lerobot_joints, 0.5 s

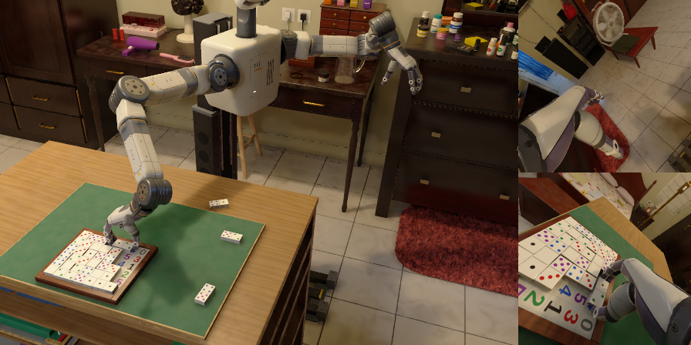R joints 22 101 -56 75 83 -90 141, 207 -761 862, -2 -2 -100, -95 -32 3, 56, tips 15 10 125, 24 81 126, 7 81 125, -10 43 56, -22 42 51. L joints 83 46 -53 107 63 -101 49, 569 214 1110, 0 0 -100, -100 0 0, 96, tips 15 12 123, 21 -106 124, 4 -106 125, -13 -107 122, -28 -104 102. Torso joints 650. Base. Camera 1151 -1399 1814, -50 67 -55, 80 60 2
{"right_j1.pos": 22.3, "right_j2.pos": 100.9, "right_j3.pos": -55.9, "right_j4.pos": 74.9, "right_j5.pos": 83.5, "right_j6.pos": -90.4, "right_j7.pos": 140.9, "right_grip.pos": 59, "right_thumb_x.pos": 15.5, "right_thumb_y.pos": 9.7, "right_thumb_z.pos": 124.5, "right_index_x.pos": 24.1, "right_index_y.pos": 81.0, "right_index_z.pos": 125.6, "right_middle_x.pos": 6.8, "right_middle_y.pos": 80.9, "right_middle_z.pos": 125.5, "right_ring_x.pos": -10.2, "right_ring_y.pos": 43.0, "right_ring_z.pos": 56.1, "right_little_x.pos": -21.8, "right_little_y.pos": 41.6, "right_little_z.pos": 50.6, "left_j1.pos": 83.3, "left_j2.pos": 45.7, "left_j3.pos": -53.0, "left_j4.pos": 107.2, "left_j5.pos": 62.9, "left_j6.pos": -100.5, "left_j7.pos": 49.2, "left_grip.pos": 100, "left_thumb_x.pos": 15.0, "left_thumb_y.pos": 12.0, "left_thumb_z.pos": 123.1, "left_index_x.pos": 21.1, "left_index_y.pos": -105.6, "left_index_z.pos": 124.2, "left_middle_x.pos": 4.0, "left_middle_y.pos": -106.2, "left_middle_z.pos": 125.3, "left_ring_x.pos": -12.6, "left_ring_y.pos": -106.9, "left_ring_z.pos": 121.5, "left_little_x.pos": -28.1, "left_little_y.pos": -104.4, "left_little_z.pos": 102.2, "t1.pos": 649.6, "forward.pos": 0.0, "left.pos": 0.0, "turn_left.pos": 0.0}

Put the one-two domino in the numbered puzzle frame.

{"right_j1.pos": 21.0, "right_j2.pos": 97.9, "right_j3.pos": -51.7, "right_j4.pos": 73.6, "right_j5.pos": 76.7, "right_j6.pos": -98.5, "right_j7.pos": 141.3, "right_grip.pos": 72, "right_thumb_x.pos": 15.8, "right_thumb_y.pos": 4.3, "right_thumb_z.pos": 124.5, "right_index_x.pos": 24.1, "right_index_y.pos": 88.6, "right_index_z.pos": 125.5, "right_middle_x.pos": 6.9, "right_middle_y.pos": 89.2, "right_middle_z.pos": 125.5, "right_ring_x.pos": -10.1, "right_ring_y.pos": 42.4, "right_ring_z.pos": 60.3, "right_little_x.pos": -21.4, "right_little_y.pos": 40.0, "right_little_z.pos": 55.3, "left_j1.pos": 83.3, "left_j2.pos": 45.7, "left_j3.pos": -52.9, "left_j4.pos": 107.2, "left_j5.pos": 62.9, "left_j6.pos": -100.5, "left_j7.pos": 49.2, "left_grip.pos": 100, "left_thumb_x.pos": 15.0, "left_thumb_y.pos": 12.0, "left_thumb_z.pos": 123.1, "left_index_x.pos": 21.1, "left_index_y.pos": -105.6, "left_index_z.pos": 124.2, "left_middle_x.pos": 4.0, "left_middle_y.pos": -106.2, "left_middle_z.pos": 125.3, "left_ring_x.pos": -12.6, "left_ring_y.pos": -106.9, "left_ring_z.pos": 121.5, "left_little_x.pos": -28.2, "left_little_y.pos": -104.4, "left_little_z.pos": 102.2, "t1.pos": 649.6, "forward.pos": 0.0, "left.pos": 0.0, "turn_left.pos": 0.0}
